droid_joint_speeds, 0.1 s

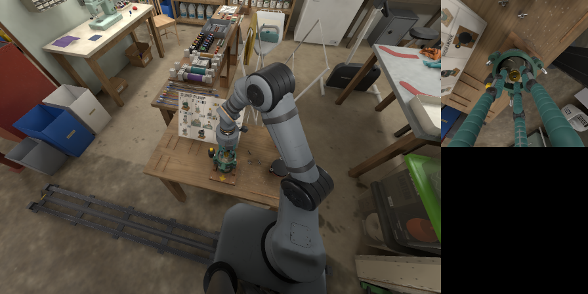R joints 3 -55 39 113 -8 32 -127, 430 265 185, 0 0 -100, -16 -99 0, 36. Torso joints 914. Base. Head 15 57. Camera 8 187 915, 52 14 -84, 25 -97 0

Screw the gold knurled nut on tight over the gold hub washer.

[0.02, -0.02, 0.00, 0.00, 0.03, 0.00, -0.46, 1.00, 0.000, 0.000, 0.000, 0.00, 0.00, 0.00]
